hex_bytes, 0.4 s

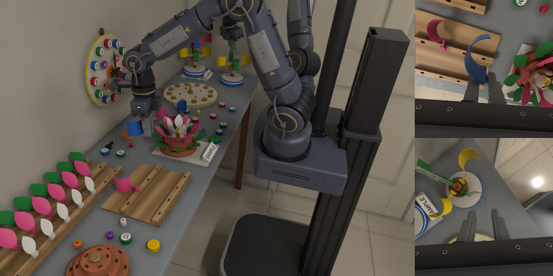R 151 468 1567, 26 94 23, 65 0 -76, 25. L -158 513 854, 5 100 -1, 16 0 99, 13. Base. Camera 680, 2 53 85, 100 -4 0

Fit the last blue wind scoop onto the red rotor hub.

5CFBAD7A07F34C1808C66829C127A37DE82947DFFF800800800
